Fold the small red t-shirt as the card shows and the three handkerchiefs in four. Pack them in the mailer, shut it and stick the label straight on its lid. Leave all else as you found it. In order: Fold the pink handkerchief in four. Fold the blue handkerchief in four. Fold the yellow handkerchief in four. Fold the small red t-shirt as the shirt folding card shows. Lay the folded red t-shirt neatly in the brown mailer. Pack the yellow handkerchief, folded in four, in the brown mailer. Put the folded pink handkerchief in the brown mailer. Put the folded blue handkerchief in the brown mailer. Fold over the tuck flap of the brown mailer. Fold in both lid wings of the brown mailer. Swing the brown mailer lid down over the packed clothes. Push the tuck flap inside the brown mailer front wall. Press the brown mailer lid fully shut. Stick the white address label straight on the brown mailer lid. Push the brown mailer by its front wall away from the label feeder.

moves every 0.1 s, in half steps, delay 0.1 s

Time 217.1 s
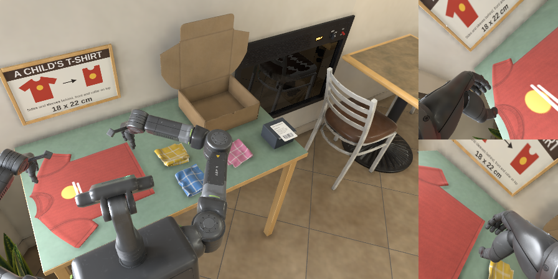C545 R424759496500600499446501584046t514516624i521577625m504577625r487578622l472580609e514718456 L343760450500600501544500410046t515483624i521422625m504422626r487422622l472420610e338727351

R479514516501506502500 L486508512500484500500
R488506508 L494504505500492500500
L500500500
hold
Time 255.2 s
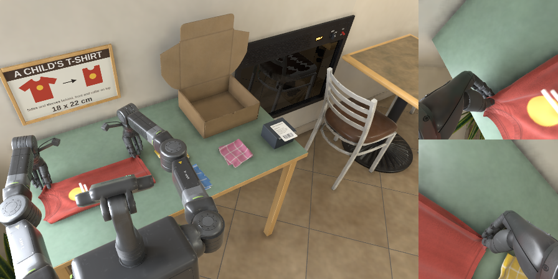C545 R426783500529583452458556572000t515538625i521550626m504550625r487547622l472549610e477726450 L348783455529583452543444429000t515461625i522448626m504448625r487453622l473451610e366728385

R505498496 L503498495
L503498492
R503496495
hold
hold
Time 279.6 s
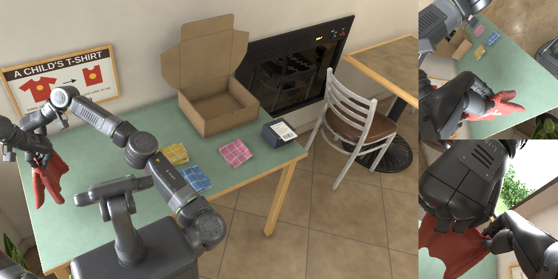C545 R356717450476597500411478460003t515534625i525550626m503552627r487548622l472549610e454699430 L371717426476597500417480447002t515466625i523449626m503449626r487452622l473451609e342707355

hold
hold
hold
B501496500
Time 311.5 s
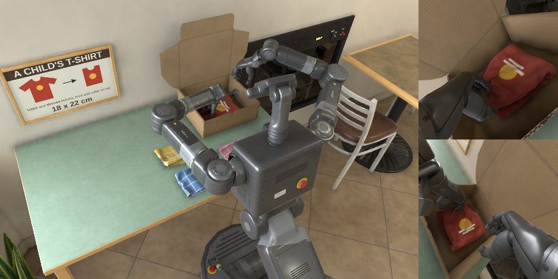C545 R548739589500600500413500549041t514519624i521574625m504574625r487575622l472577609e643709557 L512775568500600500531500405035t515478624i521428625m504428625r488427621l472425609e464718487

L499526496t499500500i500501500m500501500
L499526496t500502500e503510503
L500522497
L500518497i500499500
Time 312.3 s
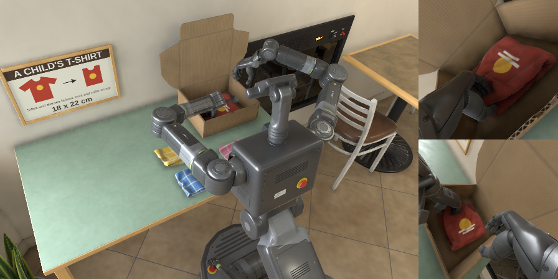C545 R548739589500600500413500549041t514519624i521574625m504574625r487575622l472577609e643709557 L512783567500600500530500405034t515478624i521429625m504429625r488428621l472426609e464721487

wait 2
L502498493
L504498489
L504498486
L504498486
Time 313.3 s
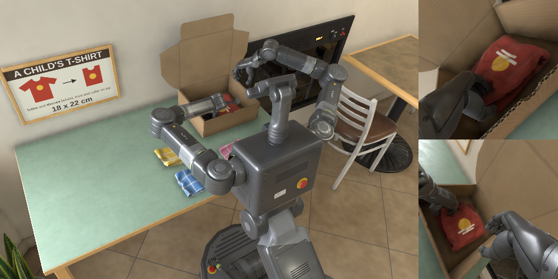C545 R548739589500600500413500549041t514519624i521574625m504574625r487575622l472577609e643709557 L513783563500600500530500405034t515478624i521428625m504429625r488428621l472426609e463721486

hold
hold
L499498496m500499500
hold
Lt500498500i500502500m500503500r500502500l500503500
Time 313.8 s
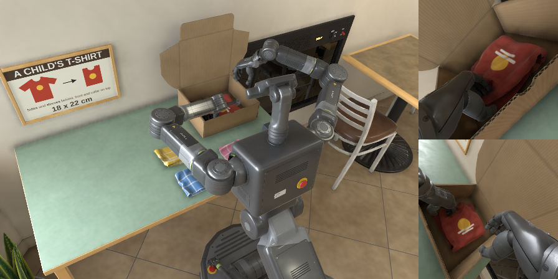C545 R548739589500600500413500549041t514519624i521574625m504574625r487575622l472577609e643709557 L514783563500600500530500405034t515478624i521428625m504428625r488428621l472426609e462721486

L498498501i500501500m500501500r500505500l500505500
L498498504t501494499i500503499m500502499r500505500
L498498504t500497500i500504500m500504500
L497498503t500497500m500504500r500504500l501504500
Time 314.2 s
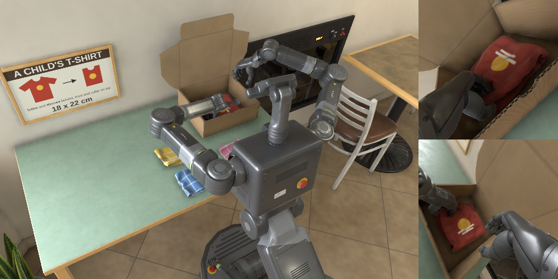C545 R548739589500600500413500549041t514519624i521574625m504574625r487575622l472577609e643709557 L513783563500600500530500405027t516473624i521431625m504431625r488433621l472431609e463721486

L497498503i500503501m500504501
L498498504t500498500i500504500m500505500r500505500l500506500
L498498504t500497501i500505500m500505500
L497498505t500495501i500505500m500505500r500505500l500505500
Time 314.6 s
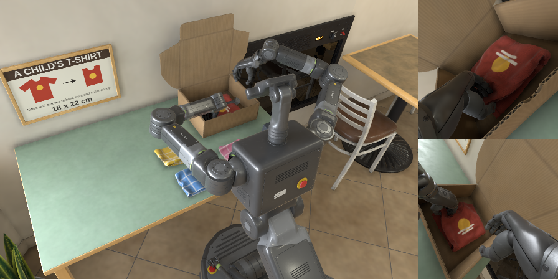C545 R548739589500600500413500549041t514519624i521574625m504574625r487575622l472577609e643709557 L513783565500600499530500405019t515471624i521437625m504437625r488438621l472437610e463722487

L497498505i500505500m500505500r500504500
L497498503t500495500i500505500m500505500r500505500l500505500
L497498503t499494500i500505500m500505500r500505500l500506500
L497498503t499494500i500505500m500505500r500505500l500506500
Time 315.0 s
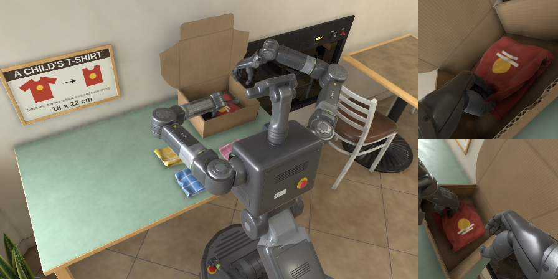C545 R548739589500600500413500549041t514519624i521574625m504574625r487575622l472577609e643709557 L513783566500600500530500405008t515466625i521443626m504443626r488444622l472443610e464722487

L498498501t500493500i500505500m500506500r500505500l500506500
Lt500492499i500506500m500506500r500505500l500506500
Lt500490499i500506499m500507499r500505500
Lt500495499i500508498m501507499r500505500
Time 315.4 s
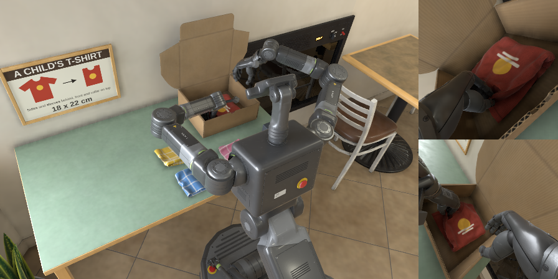C545 R548739589500600500413500549041t514519624i521574625m504574625r487575622l472577609e643709557 L512783567500600500530500405002t515464626i521447626m503448627r488450622l472450610e464722487

Lt501489497i499506498m501504498r500503500
Lt501483495i499508497m501506497
Lt502478493i499510496m500506496
hold
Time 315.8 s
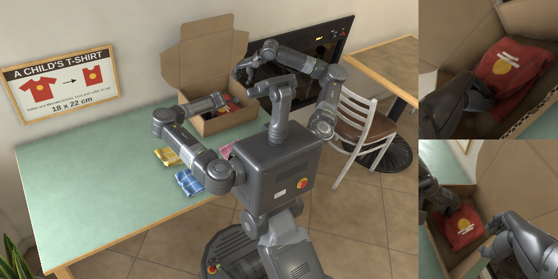C545 R548739589500600500413500549041t514519624i521574625m504574625r487575622l472577609e643709557 L512783567500600500530500405000t515464626i522450625m503449626r488453622l472451610e464722487

hold
Lm501506497
hold
L500496497
L500490497
L500482497497498500500e503484503
L500478494496496498500
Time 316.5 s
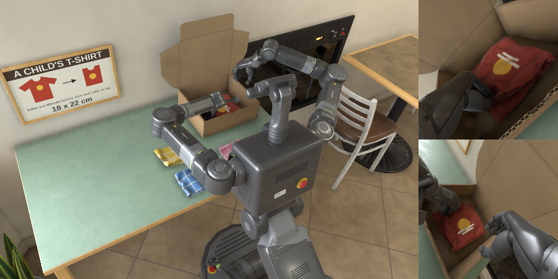C545 R548739589500600500413500549041t514519624i521574625m504574625r487575622l472577609e643709557 L513781566500600499531499405000t515464626i522451625m504449626r488453622l472451610e464720487

L502478493495496497500
L502484493495498497500
L502492490493496498500
L504496489492496497500
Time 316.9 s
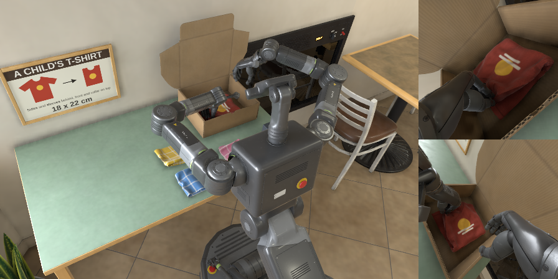C545 R548739589500600500413500549041t514519624i521574625m504574625r487575622l472577609e643709557 L513779565502600494533494406000t515464626i522451625m504450626r488453622l472451610e464718488

L504498486492496497500
L504500483492496497500
L506498482493494498500
L506498482493496498500
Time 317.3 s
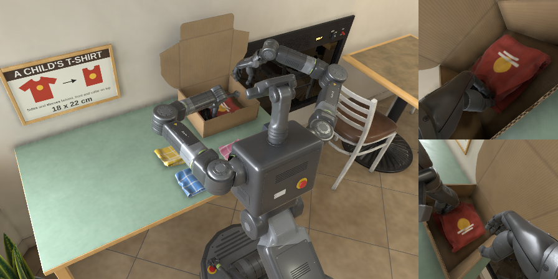C545 R548739589500600500413500549041t514519624i521574625m504574625r487575622l472577609e643709557 L514779562504599488536488408000t515464626i522451625m504450626r488453622l472451610e465718488

L507498483495496497500
L504500483495496497500
L504500486496498498500
hold
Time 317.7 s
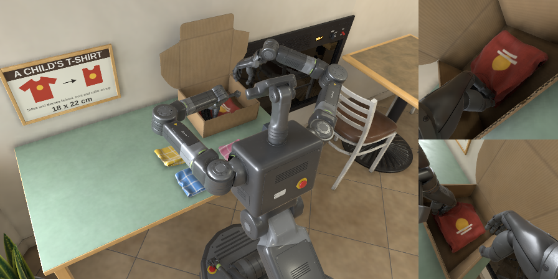C545 R548739589500600500413500549041t514519624i521574625m504574625r487575622l472577609e643709557 L515779559507599485538483409000t515464626i522451625m504450626r488453622l472451610e465718488

hold
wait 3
L499500496
L499504496
L499508496
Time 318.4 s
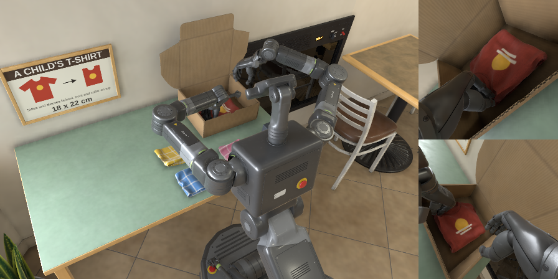C545 R548739589500600500413500549041t514519624i521574625m504574625r487575622l472577609e643709557 L515779559506599484538483409000t515464626i522451625m504450626r488453622l472451610e465719488

L500510497
L500510497
L500508497
L500508497
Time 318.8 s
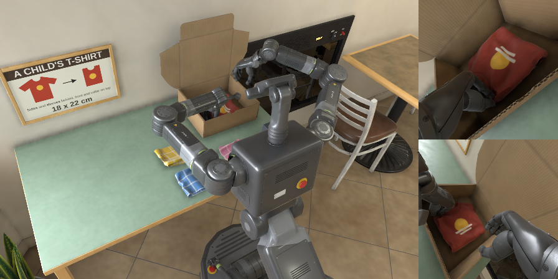C545 R548739589500600500413500549041t514519624i521574625m504574625r487575622l472577609e643709557 L516782559507599484538483409000t515464626i522451625m504450626r488453622l472451610e465720488

L500510497
L500510497
L499510496
L500498497
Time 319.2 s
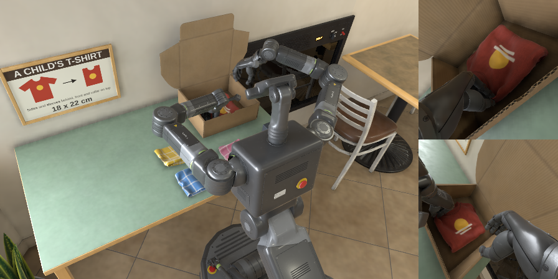C545 R548739589500600500413500549041t514519624i521574625m504574625r487575622l472577609e643709557 L516784559506599485538483409000t515464626i522451625m504450626r488453622l472451610e465721488

hold
hold
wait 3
L497498500
L495498504
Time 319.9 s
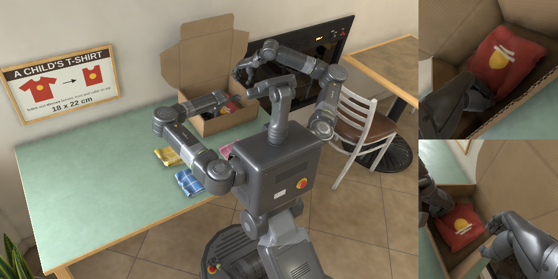C545 R548739589500600500413500549041t514519624i521574625m504574625r487575622l472577609e643709557 L516783559506599484538483409000t515464626i522451625m504450626r488453622l472451610e465721488

L492498507
L492500507
L494500505
L495498507
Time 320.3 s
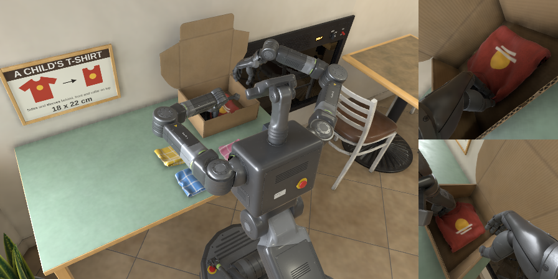C545 R548739589500600500413500549041t514519624i521574625m504574625r487575622l472577609e643709557 L515784560507599484538483409000t515464626i522451625m504450626r488453622l472451610e465722488

L494498508
L494500508
L494500505
L494498505
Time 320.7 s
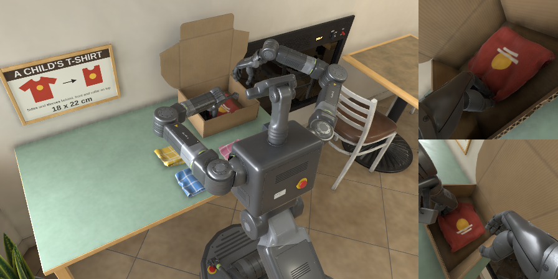C545 R548739589500600500413500549041t514519624i521574625m504574625r487575622l472577609e643709557 L514784562507599484538483409000t515464626i522451625m504450626r488453622l472451610e466722489

L495498504
hold
hold
hold
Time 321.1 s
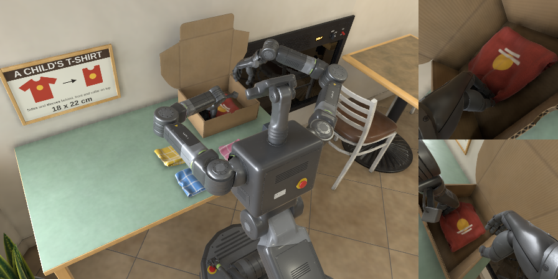C545 R548739589500600500413500549041t514519624i521574625m504574625r487575622l472577609e643709557 L513783563507599484538483409000t515464626i522451625m504450626r488453622l472451610e466722489

L499496498t501479494i498506498m501504498r500499500l500499500
L499494498t501485496i499503499m501502499r500498500l500498500
L499492498t501496497i500492501m500494499r500491500l501494500
L499492498t501495498i500496501m500498500r500495500l500496500
L499490498t501500497i500493499m500493499r500493500l500494500
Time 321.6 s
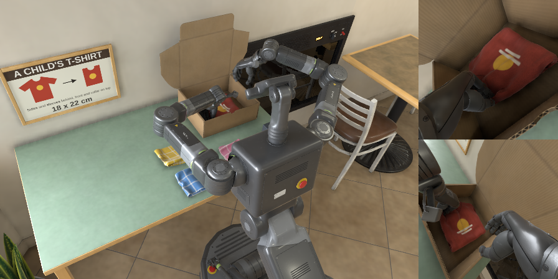C545 R548739589500600500413500549041t514519624i521574625m504574625r487575622l472577609e643709557 L513782563507599484538483409001t514463625i521448626m504446625r488447622l473446610e466721489

L499490498t501507498i500486497m500488499r500489500l498489500
Lt501510498i500484497m500487499l500489500
Lt500507500i500490500m500494501
Li500499502m500500501
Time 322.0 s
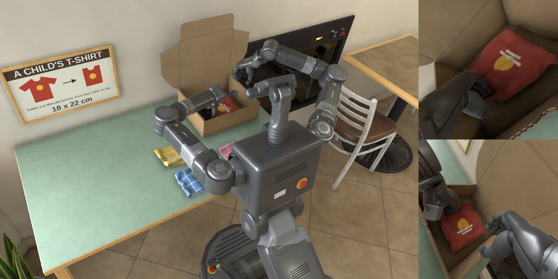C545 R548739589500600500413500549041t514519624i521574625m504574625r487575622l472577609e643709557 L513781564507599484538483409022t515471623i521433624m504434625r488436622l472435610e466721489

Lt500496500i500499501m500500501r500501500
Lt500490498i500502499m500501499l500501500
Lt500500501i500501500m500501500r500499500l500499500
L500492497t500502501r500502500l500503500
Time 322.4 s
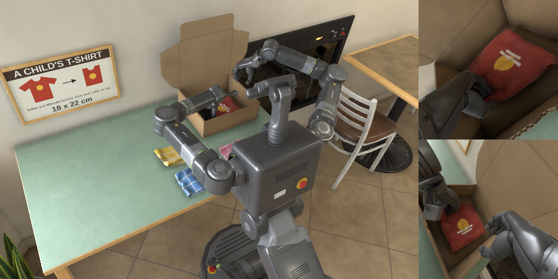C545 R548739589500600500413500549041t514519624i521574625m504574625r487575622l472577609e643709557 L513781564507599484538483409015t515465623i521434625m504436625r488437622l472435610e466721489

L500480497t500499500i500502500m500502500r500503500
L499468498t501490497i500506499m500504499r500504500l500504500
L499464498t501492498i500504499
L497462500503500500500t500494498i500503499r500502500
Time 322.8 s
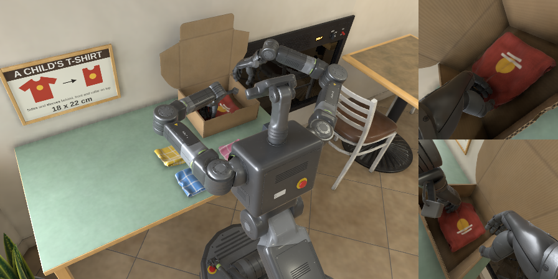C545 R548739589500600500413500549041t514519624i521574625m504574625r487575622l472577609e643709557 L513776564507599485538483409006t516461622i521439624m504439625r488440622l472438610e466719489

L497464503508500503500t499509503i500498501m500498501r500497500l501496500e499476496
L495466507514502507500t499508503i500496502m500498501r500498500l501498500
L492466512518502508500t500502501i500499500m500500501r500498500l500498500
L487470519519502507500t500501500i500502500m500501500l500501500
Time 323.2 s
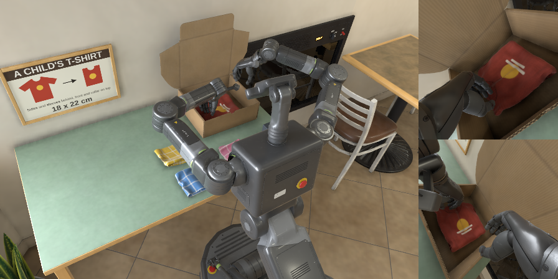C545 R548739589500600500413500549041t514519624i521574625m504574625r487575622l472577609e643709557 L512769566502600493538493408014t515466624i521437625m504438625r488438622l473436610e465714488

L484474524519502507500t500501500
L482478529517502507500t500501501i500502501m500501500r500501500
L482484531517502507500t500497500i500500499m500501500
L482488531515502505500t500499500i500501500l500501500
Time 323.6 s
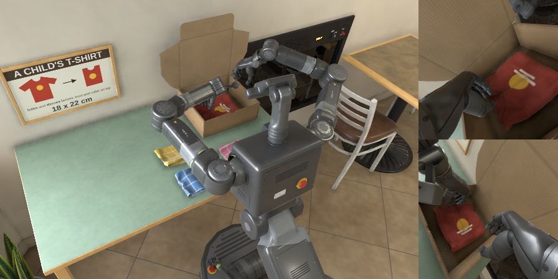C545 R548739589500600500413500549041t514519624i521574625m504574625r487575622l472577609e643709557 L508765573497600506536507407011t515466624i521439625m504440625r488439622l473437610e465713487

L484494527512502505500i500501500m500501500r500501500
L487496519508502503500
L494498508
L497496500503500500500
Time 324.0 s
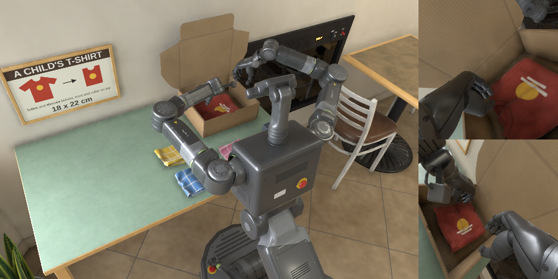C545 R548739589500600500413500549041t514519624i521574625m504574625r487575622l472577609e643709557 L505764578495599512535513407010t515466624i521440625m504440625r488440622l473438610e465714487

hold
L500498497
L497498503503500500500t500499500r500501500l500501500
L492500518504500502500t500495498i500503499m500502499
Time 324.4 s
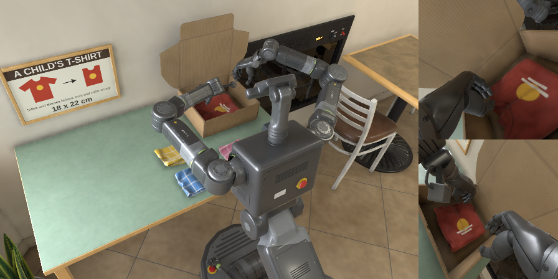C545 R548739589500600500413500549041t514519624i521574625m504574625r487575622l472577609e643709557 L505764578495599514535514407010t515466624i521440625m504441625r488440622l473438610e465715487

L487502530508500503500t500499500i500501500m500501500r500502500l500502500e511502509
L483506539512500505500t500497500i500502500m500501500
L480510541515500505500t500503501i500499500l500502500
L481516543515500505500t500501500r500502500l500502500
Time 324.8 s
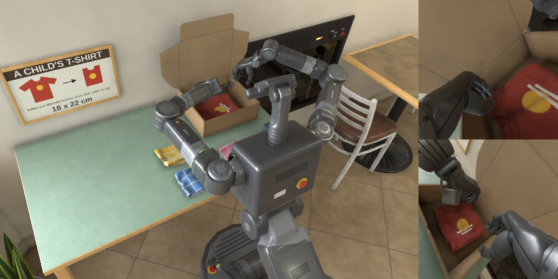C545 R548739589500600500413500549041t514519624i521574625m504574625r487575622l472577609e643709557 L502766587492597521534523409006t515463624i521442625m504442625r488442622l472440610e467716490

L483522541518500506500t500497499i500502500m500502500r500505500l500505500
L483524539517498504500t500497500m500504500r500504500
L484530533512498505500t500497500i500504500m500505500r500505500l500505500
L487532527t500498501i500504500m500505500
